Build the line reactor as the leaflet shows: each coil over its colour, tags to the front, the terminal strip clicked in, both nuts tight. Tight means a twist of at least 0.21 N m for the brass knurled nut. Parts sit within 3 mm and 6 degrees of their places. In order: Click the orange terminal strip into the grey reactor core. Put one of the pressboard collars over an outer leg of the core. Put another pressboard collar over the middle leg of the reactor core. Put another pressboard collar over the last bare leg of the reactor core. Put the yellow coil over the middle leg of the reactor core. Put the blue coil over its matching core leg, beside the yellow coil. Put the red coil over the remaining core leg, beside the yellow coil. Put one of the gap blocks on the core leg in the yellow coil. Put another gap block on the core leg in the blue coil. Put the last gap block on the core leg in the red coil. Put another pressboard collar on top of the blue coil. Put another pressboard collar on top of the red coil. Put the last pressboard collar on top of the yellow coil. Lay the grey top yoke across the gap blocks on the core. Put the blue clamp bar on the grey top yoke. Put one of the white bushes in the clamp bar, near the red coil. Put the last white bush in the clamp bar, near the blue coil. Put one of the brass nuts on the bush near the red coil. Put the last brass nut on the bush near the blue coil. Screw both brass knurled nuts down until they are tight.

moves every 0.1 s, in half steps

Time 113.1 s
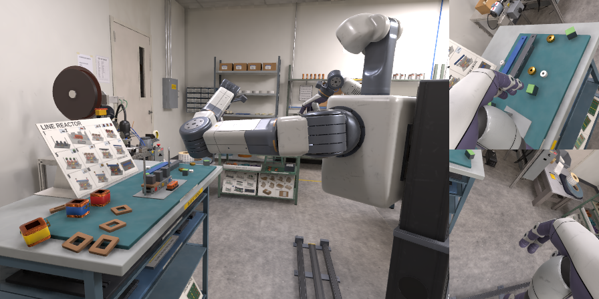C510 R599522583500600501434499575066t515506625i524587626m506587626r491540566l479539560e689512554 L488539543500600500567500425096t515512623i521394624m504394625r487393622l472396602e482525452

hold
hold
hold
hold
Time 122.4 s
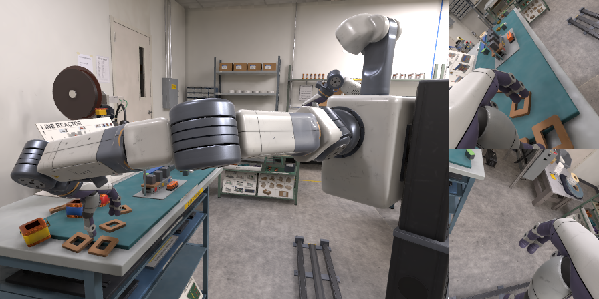C510 R599522583500600501434499575066t515506625i524587626m506587626r491540566l479539560e689512554 L429569408504598521477522405067t515494624i524412625m506412626r491460566l478461559e493511352

L500480500
hold
hold
hold
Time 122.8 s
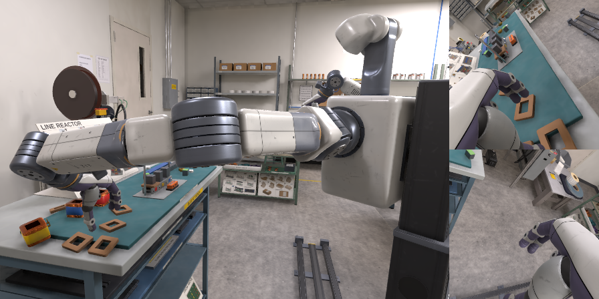C510 R599522583500600501434499575066t515506625i524587626m506587626r491540566l479539560e689512554 L429567408504598521477522405067t515494624i524412625m506412626r491460566l478461559e494511352

hold
hold
Le503506497
hold
Le501514496
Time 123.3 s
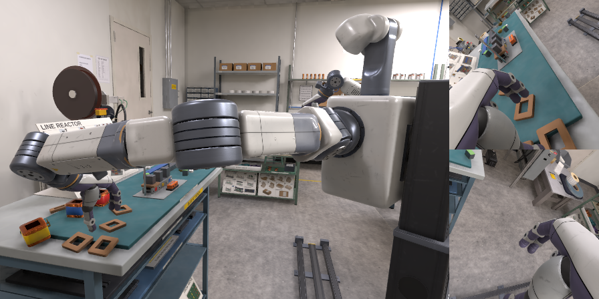C510 R599522583500600501434499575066t515506625i524587626m506587626r491540566l479539560e689512554 L429567408504598521477522405067t515494624i524412625m506412626r491460566l478461559e494511352

hold
hold
Re502500501 L500500500500496500500t500498500i500501500m500501500e504510495
L500498500497482500500i500502500m500502500e517500480
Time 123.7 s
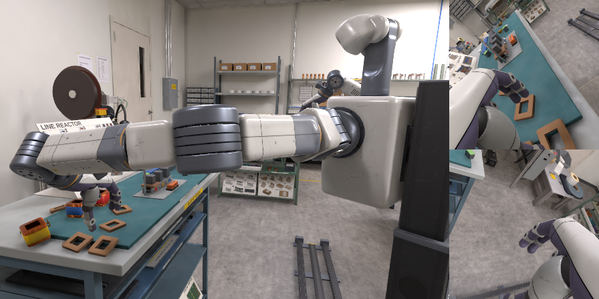C510 R599522584500600501434499575066t515506625i524587626m506587626r491540566l479539560e689512554 L430567408504598521478522405067t515494624i524412625m506412626r491460566l478461559e494513352

L500496500496464502500
L503494500492444501500
L504494501492432501500
L503494500490424499500
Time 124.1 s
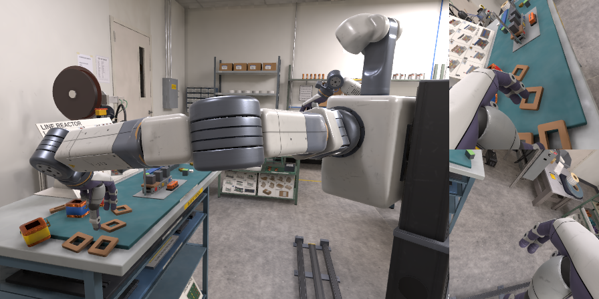C510 R599522583500600501434499575066t515506625i524587626m506587626r491540566l479539560e689511554 L429566408498599517509517402064t515492624i524414625m506414626r491460566l478461559e502509344

L501498498491422498500
L501504498491422498500
L501506498493424496500
L503504500493430496500
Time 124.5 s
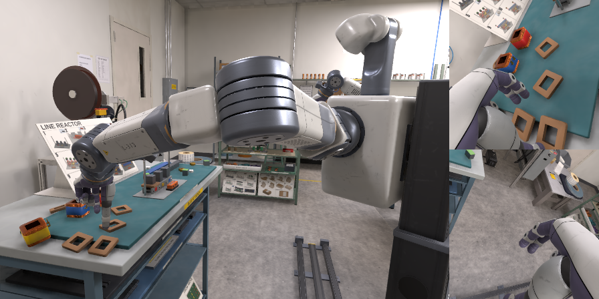C510 R599522583500600501434499575066t515506625i524587626m506587626r491540566l479539560e689511554 L430567407494599508557510418064t515492624i524414625m506414626r491460566l478461559e510497341

L500504500494438495500e502410531
L499504502497444495500
L499504502497448495500
L500504503497452495500e479410572
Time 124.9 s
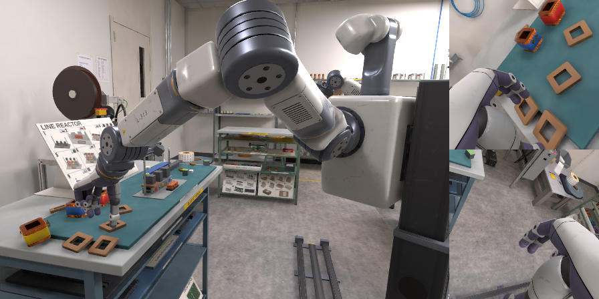C510 R599522583500600501434499575066t515506625i524587626m506587626r491540566l479539560e689511554 L430567406495600502586505448064t515492624i524414625m506414626r491460566l478461559e508475353

L502506504498454493500
L502508501499444492500
L497508497499432492500
L495508496499424492500
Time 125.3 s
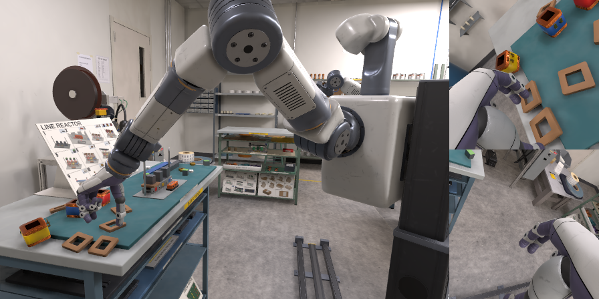C510 R599522584500600501434499575066t515506625i524587626m506587626r491540566l479539560e689511554 L430569407500600500598500478064t515492624i524414625m506414626r491460566l478461559e505474356

L495506496499422492500
L498508499501420490500
L498508499501422490500
L498510499504422490500
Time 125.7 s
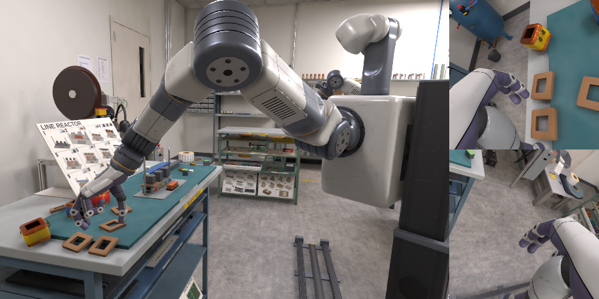C510 R599522584500600501434499575066t515506625i524587626m506587626r491540566l479539560e689511554 L430570407506600502596494529064t515492624i524414625m506414626r491460566l478461559e499481357

L500510497504422490500e462540519
L500510497505422491500
L500508497507422492500
L500508497508424494500
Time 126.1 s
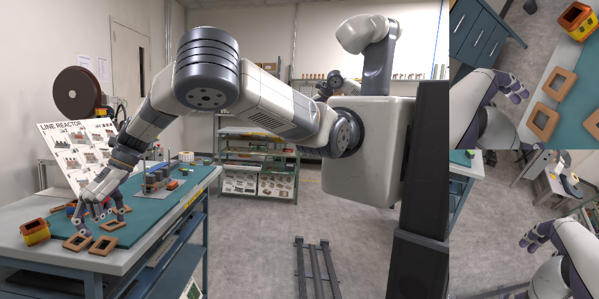C510 R599522584500600501434499575066t515506625i524587626m506587626r491540566l479539560e689511554 L430572406508599511563486576064t515492624i524414625m506414626r491460566l478461559e491491361

L501510496508426494500e474538514
L503508497508438494500
L501506498505450497500
L500502500504470498500
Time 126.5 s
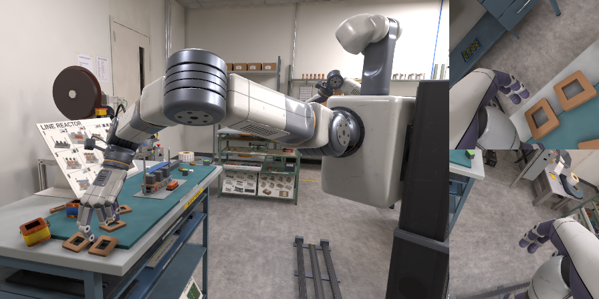C510 R599522583500600501434499575066t515506625i524587626m506587626r491540566l479539560e689511554 L430573406506598518531481593064t515492624i524414625m506414626r491460566l478461559e488495363

L500502500
hold
L500500500500500500500
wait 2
L498516496502500501500
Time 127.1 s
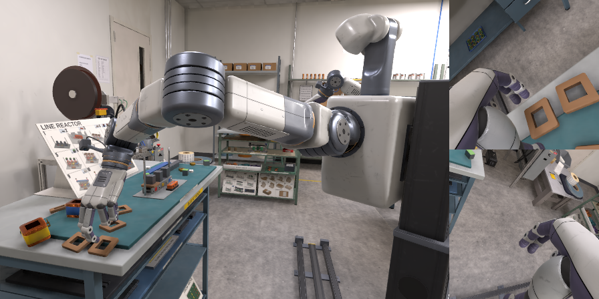C510 R599522583500600501434499575066t515506625i524587626m506587626r491540566l479539560e689511554 L430573406505598519526480595064t515492624i524414625m506414626r491460566l478461559e488495363

L497532495503500503500
L497544495503498503500
L498542496
L498536499
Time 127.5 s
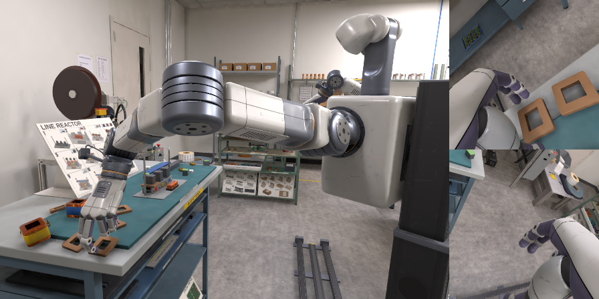C510 R599522583500600501434499575066t515506625i524587626m506587626r491540566l479539560e689511554 L429580405503598520525479595064t515492624i524414625m506414626r491460566l478461559e487499362

L500526500
L500514500
hold
hold
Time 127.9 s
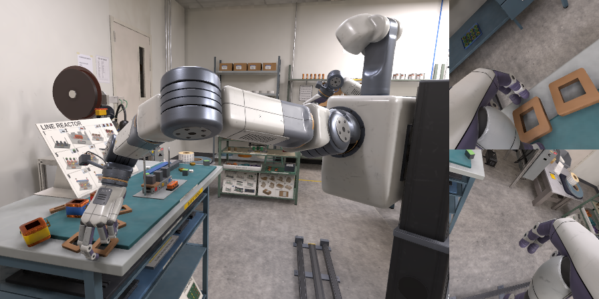C510 R599522583500600501434499575066t515506625i524587626m506587626r491540566l479539560e689511554 L429583405503598520525480595063t515492624i524414625m506414625r491460566l478461559e487501363

hold
Lt500490500i500510500m500505500
hold
Lt500496500i500505500m500505500
Lt500502500i499500500m500505500
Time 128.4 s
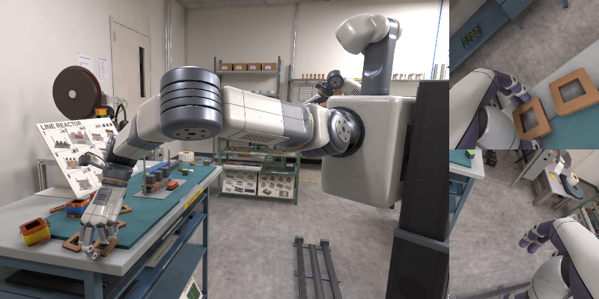C510 R599522583500600501434499575066t515506625i524587626m506587626r491540566l479539560e689511554 L429583405503598520525480595052t515486624i524420625m506419625r491460566l478461559e487501363

Lm500505500
Lt500497500i500502500m500501500
Lt501493500i500503500r499500497l501500498
hold
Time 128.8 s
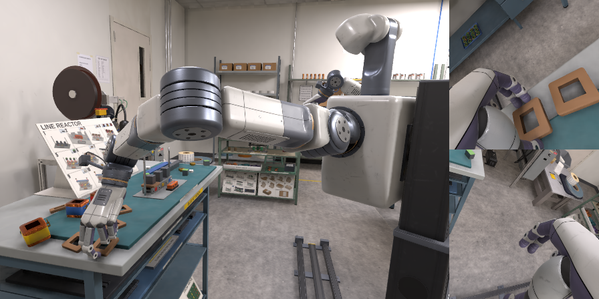C510 R599522583500600501434499575066t515506625i524587626m506587626r491540566l479539560e689511554 L429583405503598521525479595051t515487625i523421626m506421625r490460565l479461559e487501363

Lt500493500i500503500m500501500r500500497l501500497
Lt500494499m500502499r500500497
Ll500500498
L500500500r500499498l500499498
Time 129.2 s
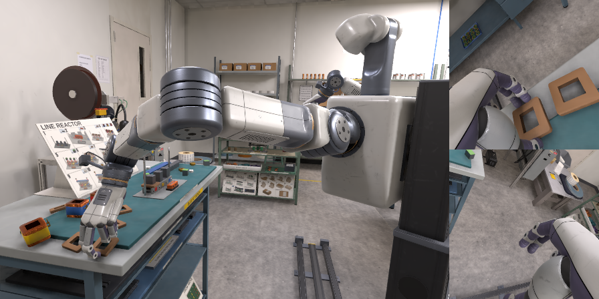C510 R599522584500600501434499575066t515506625i524587626m506587626r491540566l479539560e689511554 L429583405503598521525479595051t515486624i524421626m506420625r490460561l479461556e487501363

hold
L500496500
L500482500
L502462501500502500500
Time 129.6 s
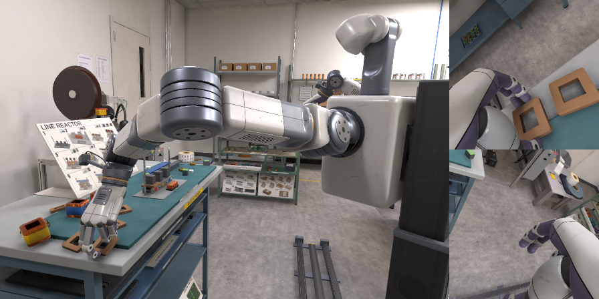C510 R599522583500600501434499575066t515506625i524587626m506587626r491540566l479539560e689511554 L429582405503598521525479595050t515486624i524421626m507420625r490459560l479460554e487500363

L503434508499510502500
L505414518496518502500e513448503
L512408537494522500500
L518418553493522499500
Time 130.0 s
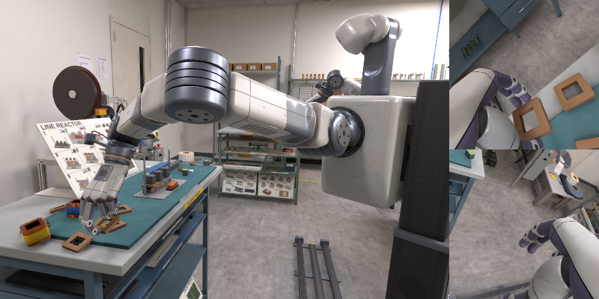C510 R599522583500600501434499575066t515506625i524587626m506587626r491540566l479539560e689511554 L430568408504598518534482592050t515486624i524421626m507420625r490459560l479460554e489492363

L519438557494520498500
L513458546496516499500
L509478526
L502492510500504500500
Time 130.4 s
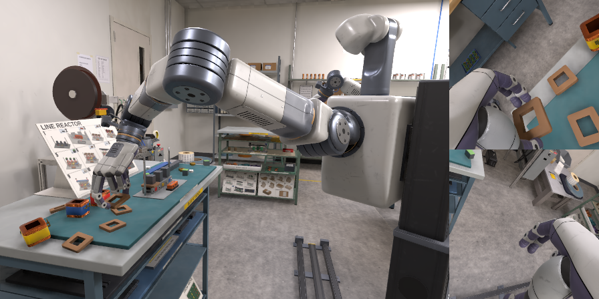C510 R599522584500600501434499575066t515506625i524587626m506587626r491540566l479539560e689511554 L433559417506599514544484589050t515486624i524421626m507420625r490459560l479460554e489486368

hold
hold
L500500500
hold
L501498498
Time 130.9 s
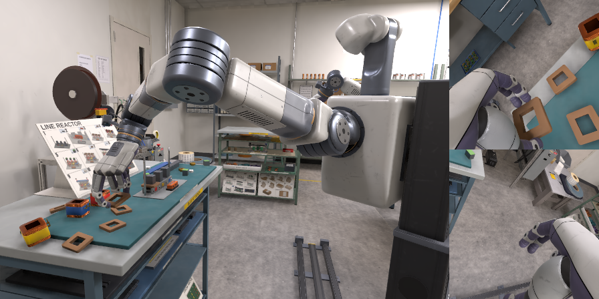C510 R599522584500600501434499575066t515506625i524587626m506587626r491540566l479539560e689511554 L433559417507599515544484588050t515486624i524421626m507420625r490459560l479460554e489486368

L501498493
L499498489
L499496486499502502500
L500496482
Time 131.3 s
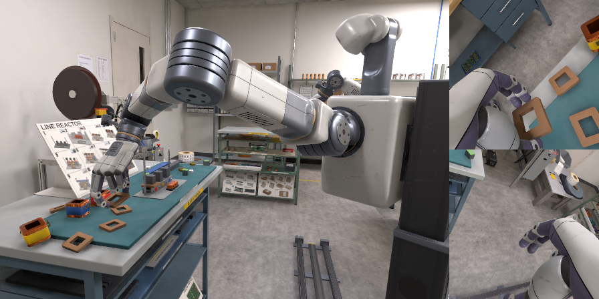C510 R599522583500600501434499575066t515506625i524587626m506587626r491540566l479539560e689511554 L433558416507599514544484588050t515486624i524421626m507420625r490459560l479460554e489486366

L501496477497504500500
L503496476497504500500
L503496476497506500500
L503500476499506502500e511522472
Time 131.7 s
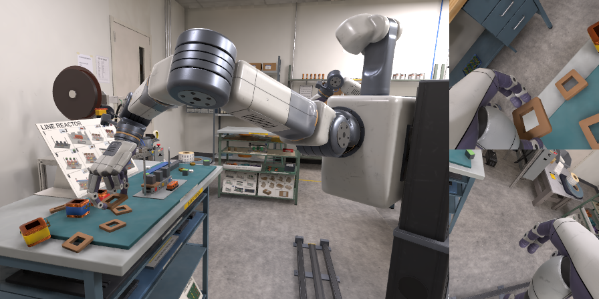C510 R599522583500600501434499575066t515506625i524587626m506587626r491540566l479539560e689511554 L434557411506599513547486587050t515486624i524421626m507420625r490459560l479460554e491487362

L504502477499508502500e511536467
L506506481496508502500e507540471
L506506487496510502500e506540476
L507508492496512502500e504546477
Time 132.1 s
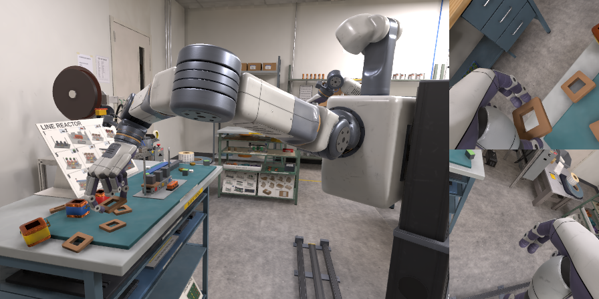C510 R599522583500600501434499575066t515506625i524587626m506587626r491540566l479539560e689511554 L434558407506599511552488585050t515486624i524421626m507420625r490459560l479460554e493494357

L507508498499514502500e503552479
L509510502497514500500e500548484
L508510507496514502500e498544490
L508510512496516502500t500497500i500503499m500503500r500499499l500500499e495542496
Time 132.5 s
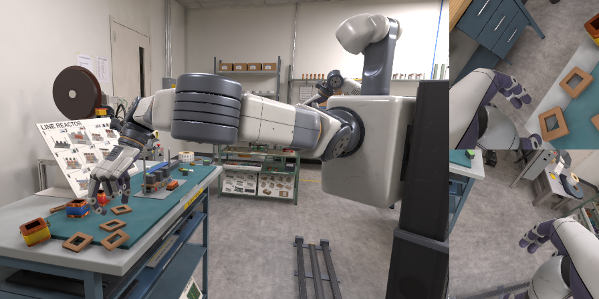C510 R599522583500600501434499575066t515506625i524587626m506587626r491540566l479539560e689511554 L436560407506599508560490580043t515481624i523424626m506422624r490459560l479460554e493503354

L500500500500500500500t500501501i500501500m500502501r500501506l500501505e501498498
Lt500498500i500502500m500501501r500501505l500501505e503484500
Lt500496500i500502500m500501500r500500502l500500502
Lr500500497l501500498
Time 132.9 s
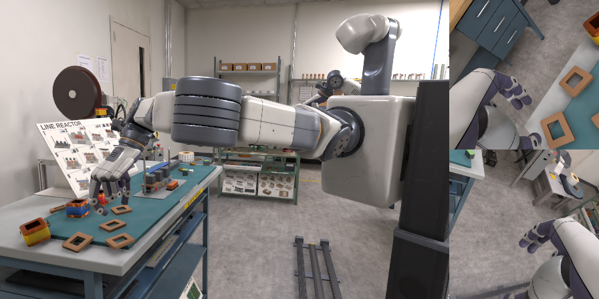C510 R599522584500600501434499575066t515506625i524587626m506587626r491540566l479539560e689511554 L436560407506599508560490580039t515479624i523426625m506424625r490460564l478461558e493503354

Lm500502500l501500497
Lm500502500r500500498
L502512504499502502500t500502500i500498500m500499500
L506528511495504503500t500509500i500492500m500493500r500500502l500500502
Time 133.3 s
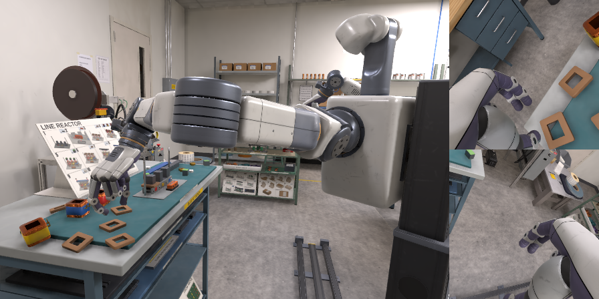C510 R599522583500600501434499575066t515506625i524587626m506587626r491540566l479539560e689511554 L436560407506599508560490579036t515477624i523427625m506426625r490460561l479461556e493504354

L511550518492508506500t500514500i500488500m500489500l500500504
L514562520489510509500t500513500i500489500m500490500
L513560519489510509500r500500502
L511548515492506506500
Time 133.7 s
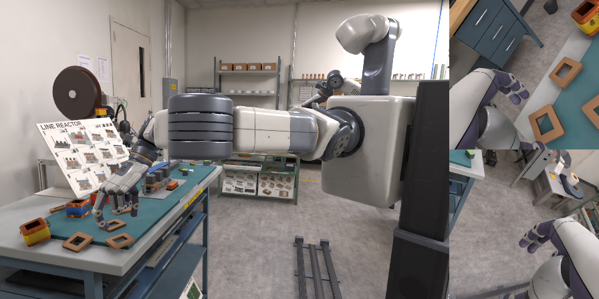C510 R599522584500600501434499575066t515506625i524587626m506587626r491540566l479539560e689511554 L438571411501600501565498576063t515492624i523414625m506414625r491460564l479461559e491510356

L508528509496504505500r500500502
L505514504
hold
hold
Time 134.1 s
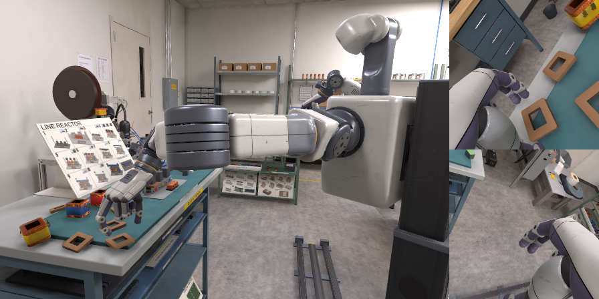C510 R599522583500600501434499575066t515506625i524587626m506587626r491540566l479539560e689511554 L439574412499600500566501575065t515493624i523413625m506413625r491460566l479461559e490512356

hold
L494518495
L489536488
L491544489
L495536493503500500500
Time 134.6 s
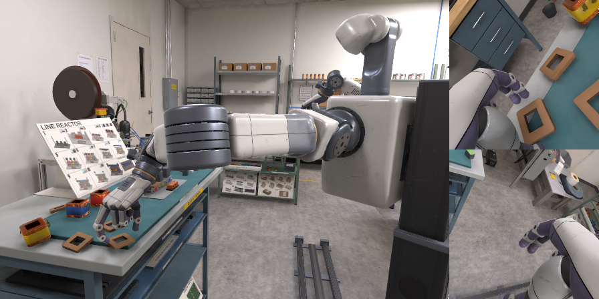C510 R599522583500600501434499575066t515506625i524587626m506587626r491540566l479539560e689511554 L438580410500600500566501575065t515493624i523413625m506413625r491460566l479461559e490513356

L498520499
hold
hold
hold
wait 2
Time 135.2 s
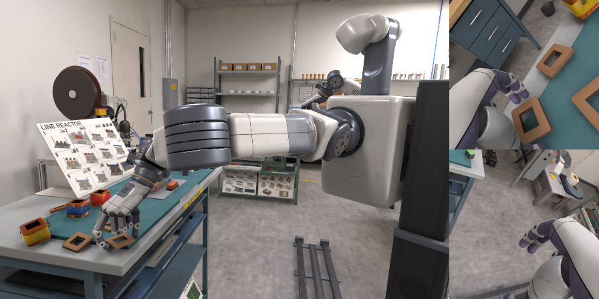C510 R599522583500600501434499575066t515506625i524587626m506587626r491540566l479539560e689511554 L438582410500600501566500575065t515493624i523413625m506413625r491460566l479461559e490513356

L500502500
L500504500
L500506500
L500500500
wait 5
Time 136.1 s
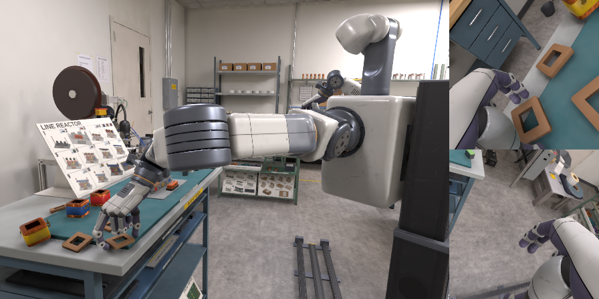C510 R599522583500600501434499575066t515506625i524587626m506587626r491540566l479539560e689511554 L438582410500600501566499575064t515493624i523413625m506413625r491460566l479461559e490513356

hold
L500502500
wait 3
Lt500494500i500507500m500506500
Li500511500m500511500
Li500505500m500505500
Lt500495500i500505500m500505500
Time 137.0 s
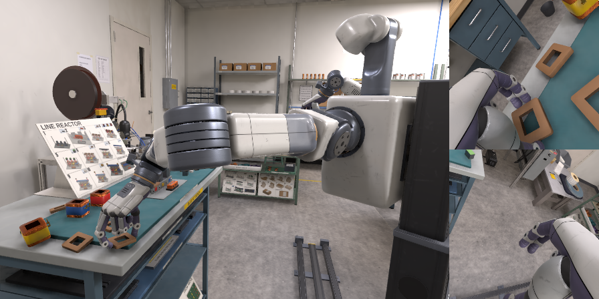C510 R599522584500600501434499575066t515506625i524587626m506587626r491540566l479539560e689511554 L438582410500600501566499575053t515490624i524423625m506422625r491460566l479461559e490513356

Lt500495500
hold
Lt500496500i500501500m500501500
Lt500493500i500501500r499500498l500500498
Lr500500497
Lt500492500i500502500m500502500r500500497l500500497
Li500503500r500500497
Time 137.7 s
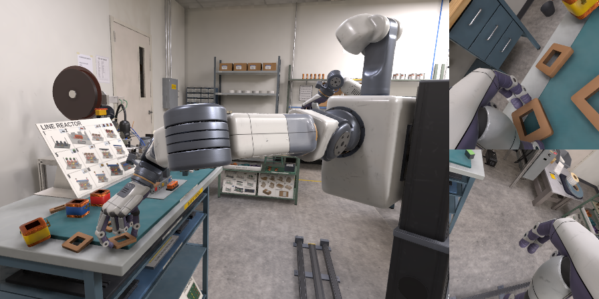C510 R600522584500600501434499575066t515506625i524587626m506587626r491540566l479539560e689511554 L438582410500600501566499575051t515489624i524423625m506423625r490460563l479460557e490513356

Ll500500498
Lm500503499r500499498l500499498
hold
Lr500499499
hold
L502492504499502502500
L502474513499506502500
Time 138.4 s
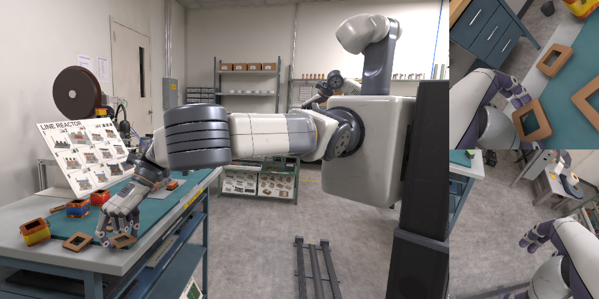C510 R599522584500600501434499575066t515506625i524587626m506587626r491540566l479539560e689511554 L438582410500600501566500575051t515489624i524424626m507423625r490459560l478459555e490513356

L505460537500516500500
L511458569500528500500
L519464597500538500500
L523472611500542500500
